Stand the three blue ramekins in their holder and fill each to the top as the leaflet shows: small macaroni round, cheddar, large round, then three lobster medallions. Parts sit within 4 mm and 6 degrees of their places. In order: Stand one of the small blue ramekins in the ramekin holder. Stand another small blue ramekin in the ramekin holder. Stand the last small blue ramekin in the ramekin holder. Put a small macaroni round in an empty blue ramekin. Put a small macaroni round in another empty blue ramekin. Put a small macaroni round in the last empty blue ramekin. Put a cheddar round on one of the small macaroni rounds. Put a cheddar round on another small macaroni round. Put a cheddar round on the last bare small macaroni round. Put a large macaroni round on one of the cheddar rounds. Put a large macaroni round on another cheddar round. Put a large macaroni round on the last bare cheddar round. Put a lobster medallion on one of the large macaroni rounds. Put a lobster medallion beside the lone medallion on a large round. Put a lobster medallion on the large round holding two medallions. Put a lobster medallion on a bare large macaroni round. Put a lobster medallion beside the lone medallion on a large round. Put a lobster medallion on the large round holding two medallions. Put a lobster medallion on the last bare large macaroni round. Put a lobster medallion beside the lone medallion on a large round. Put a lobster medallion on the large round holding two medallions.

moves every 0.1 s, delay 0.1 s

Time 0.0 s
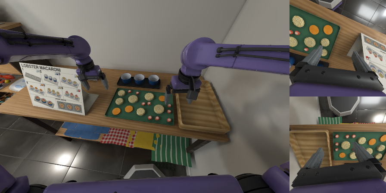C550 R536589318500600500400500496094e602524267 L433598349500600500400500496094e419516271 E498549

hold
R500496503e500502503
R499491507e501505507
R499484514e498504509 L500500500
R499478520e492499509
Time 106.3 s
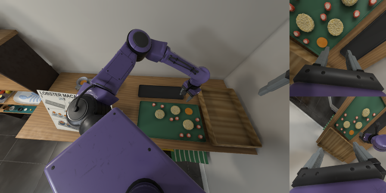C560 R602564277500600500431500572094e592517194 L575646331500600500456500590053e499557341 E546560

hold
hold
hold
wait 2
L503502496500496500505
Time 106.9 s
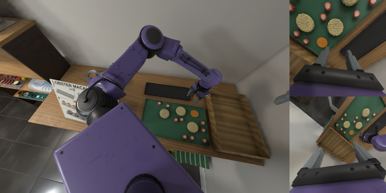C561 R604564272500600500434500575094e591517190 L579646328500600500459500591053e503557341 E549560

L506503493500492500510
L509506488500487500500
L512508485500484500505
L515512480500482500500
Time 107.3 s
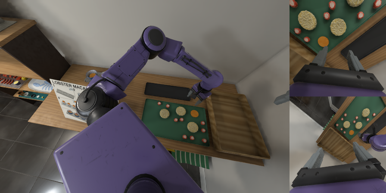C561 R604564272500600500434500575094e591517190 L581647325500600500449500586068e507557338 E549560

L517515477500481500500
L518519477500481500500e522511481
L518522478500481499500e520514482
L514524481500481499500e518516484
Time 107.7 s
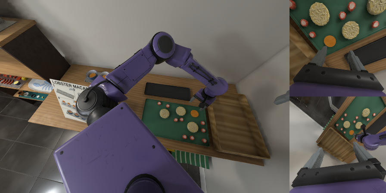C561 R604564272500600500434500575094e591517190 L588653317500600500430500571068e516561331 E549560

L511524485501482500500e516514483
L507523491501484500500e512514487
L504521494500488500500
L502516498500493499500
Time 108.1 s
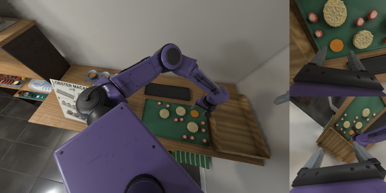C561 R604564272500600500434500575094e591517190 L591661312499600500417499555068e520565326 E549560

L501512499
L500507500
hold
hold
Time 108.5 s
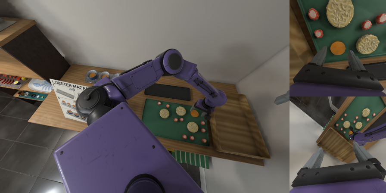C561 R604564272500600500434500575094e591517190 L592666312500600500413500550068e521568325 E549560

hold
hold
L500505501
L500510501
L500515501
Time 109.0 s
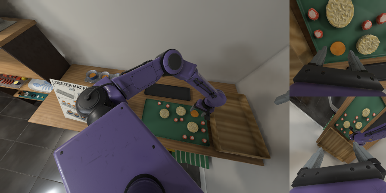C561 R604564272500600500434500575094e591517190 L592667312500600500413500550068e521568325 E549560

L501514501
L500512501
L500509500
L500505500
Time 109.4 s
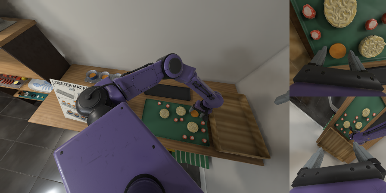C561 R604564272500600500434500575094e590517190 L592672312500600500413500550068e522572324 E549560

hold
hold
L500500500500500500480
hold
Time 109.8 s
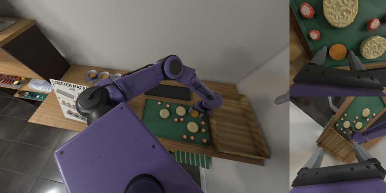C561 R604564272500600500434500575094e591517190 L592673312500600500413500550067e523573323 E549560

hold
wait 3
L500491500
L499480501e495486506
L494466503e490475512
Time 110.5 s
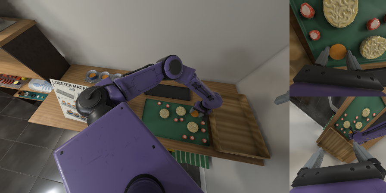C561 R604564272500600500434500575094e590517190 L592672312500600500413500550053e522570324 E549560

L487458507e483468518
L472460514
L458467521
L448478526
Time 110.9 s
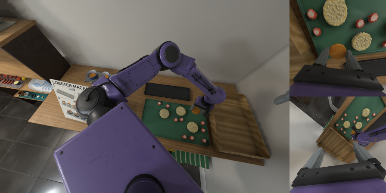C561 R604565273500600500434500575094e590517190 L585658315501600501414501550053e513557333 E549560

L443487529e455475530
L441494530e452482529
L441498530e451487526
L441500530e450489522
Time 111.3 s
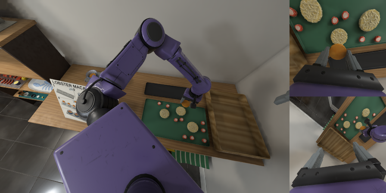C561 R604564272500600500434500575094e591517190 L568653325501600500414501550053e500550341 E549560

L440500529e448492519
L440500529e445494517
L440500530e442497514
L440501530e440501510
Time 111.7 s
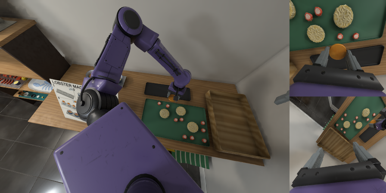C561 R604564272500600500434500575094e591517190 L543653337501600500414501550053e475546350 E549560

L440501530e437505506
L441501529e435509502
L441500529e433512497
L440500530e430520492
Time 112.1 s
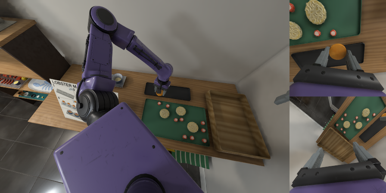C561 R604564272500600500434500575094e591517190 L522653348501600500414501550053e450549351 E549560

L441500530e428529486
L446501526e437531482
L452502522e456514481
L455502520500500502500e483476483
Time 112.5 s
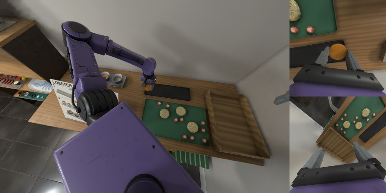C561 R604564272500600500434500575094e591517190 L503653357501600500413501550053e430558346 E549560

L450501523e509440484
L443500528e522431483
L440499531e523444483
L440499532e517463486
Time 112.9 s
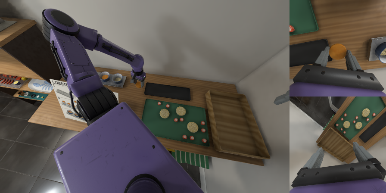C561 R604565273500600500434500575094e591517190 L485654366500600500414500550053e428542340 E549560

L440499531e511477490
L441500531500500500500e506488494
L442501530e501496497
L445502528e497502500
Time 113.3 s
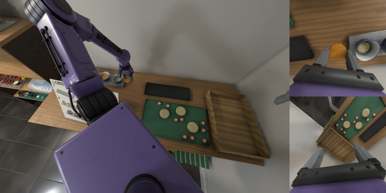C561 R604564272500600500434500575094e591517190 L461653379500600500413501550053e433532336 E549560

L451503524e495506502
L459505520e496508504
L470508514e499509506
L481508509e502507506
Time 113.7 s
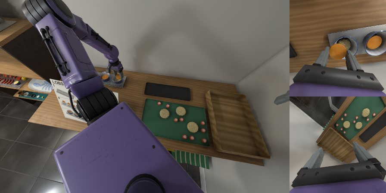C561 R604564272500600500434500575094e591517190 L444654387500600500413500550053e431534336 E549560

L492505504
hold
hold
hold
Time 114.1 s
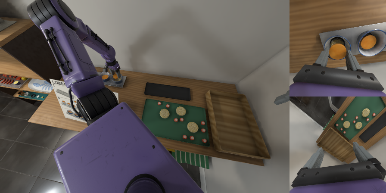C561 R604564272500600500434500575094e591517190 L439657389500600500413500550053e432536338 E549560

L500500500
L500502500
L500505500
L501509499e505504505
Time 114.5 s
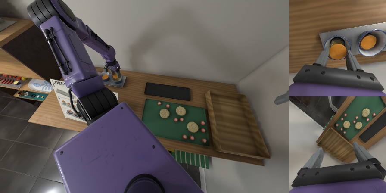C561 R604564272500600500434500575094e591517190 L440657389500600500413500550053e432536338 E549560

L501511499e507505507
L501512499e507506507
L500511500e505506506
L500510500e505505506
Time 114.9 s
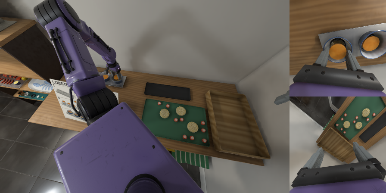C561 R604564272500600500434500575094e591517190 L440661389500600500413500550053e434538341 E549560

L500507500e505503505
L500505499e505502504
Le505501502
L500501500500500500510
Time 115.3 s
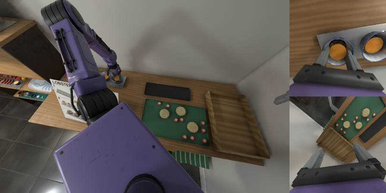C561 R604565272500600500434500575094e591517190 L440664389500600500413500550053e435540342 E549560

L500500500500500500507
L500500500
hold
L500500500500500500494
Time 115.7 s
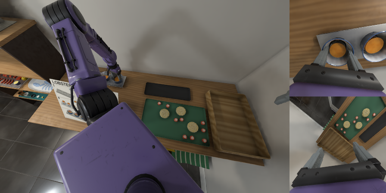C561 R604564272500600500434500575094e591517190 L440664389500600500413500550059e436539342 E549560

hold
hold
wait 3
L500490500e506491498
L502481498e511483495
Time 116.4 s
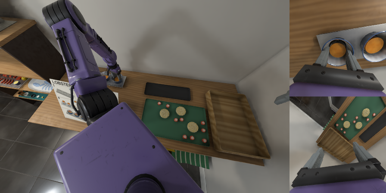C561 R604564272500600500434500575094e591517190 L440664389500600500413500550053e436539342 E549560

L510476491e515476491
L521477483e517474489
L535481473
L544487465500500500511
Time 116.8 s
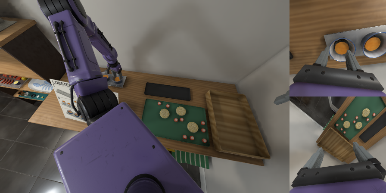C561 R604564272500600500434500575094e591517190 L447655384500600500413500550053e443529338 E549560

L549494460
L550497459499500500512
L551499459
L551499459500500499511
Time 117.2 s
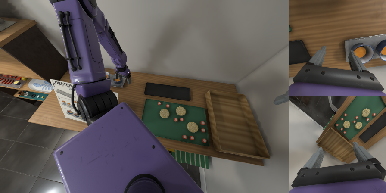C561 R604565272500600500434500575094e591517190 L463653371499600500413499550073e454523336 E549560

L551499459
L551500459
L551500459
L552500459
